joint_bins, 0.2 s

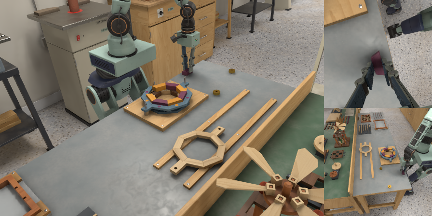R joints -52 16 -15 136 7 28 122, 285 202 39, 1 -1 -100, -100 0 -1, 23. Torso joints 359. Base. Camera 1081 -785 662, -59 58 -56, 73 68 -5

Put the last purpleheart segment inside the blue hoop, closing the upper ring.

139 113 123 133 122 139 111 22 128 128 128 128
